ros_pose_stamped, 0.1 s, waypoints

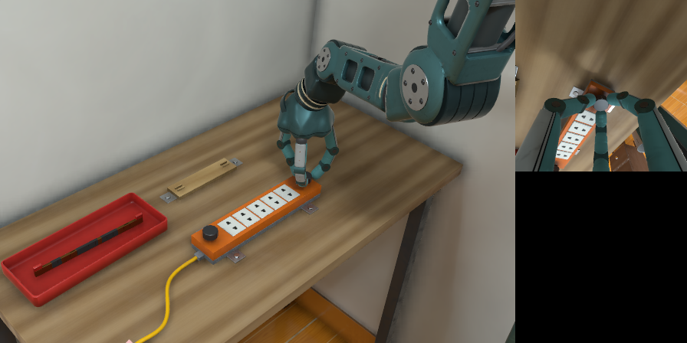R 407 -113 48, -11 -1 -99, -99 -6 11, 21, tips 0 -18 152, 17 10 153, -17 10 152. Base. Camera -174 577 733, 57 -56 -61, -67 -74 5
pose: {position: {x: 0.4066, y: -0.1130, z: 0.0476}, orientation: {x: 0.727, y: -0.685, z: -0.036, w: 0.041}}
gripper: {position: 0.0213}
thumb: {thumb_x: 0.0000, thumb_y: -0.0184, thumb_z: 0.1517}
index: {index_x: 0.0168, index_y: 0.0097, index_z: 0.1525}
middle: {middle_x: -0.0166, middle_y: 0.0096, middle_z: 0.1520}
base: {forward: 0.0000, left: 0.0000, turn_left: 0.000}

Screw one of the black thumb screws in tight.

pose: {position: {x: 0.4062, y: -0.1117, z: 0.0457}, orientation: {x: 0.912, y: -0.406, z: -0.022, w: 0.051}}
gripper: {position: 0.0268}
thumb: {thumb_x: 0.0000, thumb_y: -0.0210, thumb_z: 0.1509}
index: {index_x: 0.0193, index_y: 0.0112, index_z: 0.1525}
middle: {middle_x: -0.0182, middle_y: 0.0103, middle_z: 0.1519}
base: {forward: 0.0001, left: 0.0000, turn_left: 0.000}
